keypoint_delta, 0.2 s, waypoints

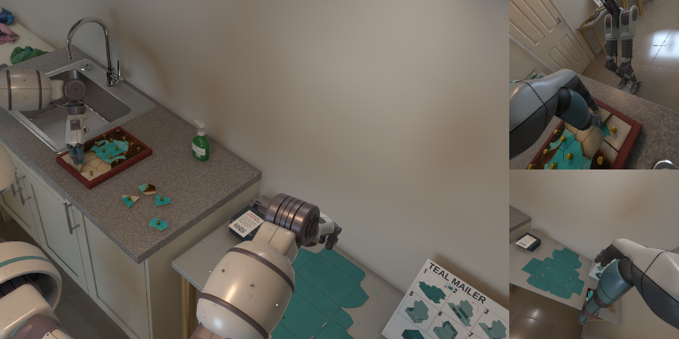R 207 931 758, 0 100 0, 72 0 70, 119, tips 21 -14 152, 30 130 154, 6 130 155. L -536 1313 1462, -1 100 1, -29 -1 96, 0, tips 22 -42 154, 25 -71 155, 9 -55 86. Base. Camera 2286, 6 66 74, 100 -10 0

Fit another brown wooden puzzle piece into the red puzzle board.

R500500500t500500500i500500500m500500500 L500501500501500496499500504t501496499i501504499m500500500 B500500500
